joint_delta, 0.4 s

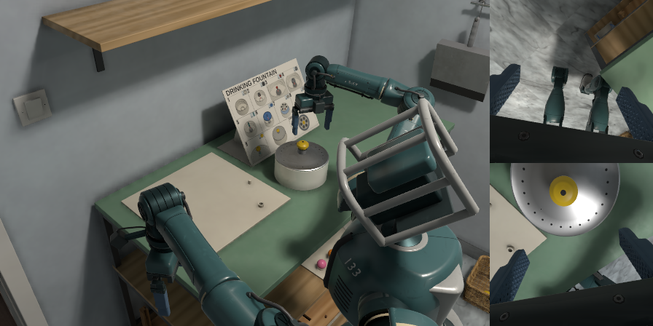R joints 45 128 -36 99 -62 99 -129, 218 -567 227, 1 0 -100, -90 -44 -1, 103. L joints 134 27 -113 80 -52 97 -132, 471 142 269, 0 0 -100, 0 -100 0, 110. Torso joints 262. Base. Camera 244 676 964, 12 -80 -58, -99 -15 0

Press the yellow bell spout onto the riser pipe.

R532558518583555512546507 L500499500498501501499500 T499 B500500500
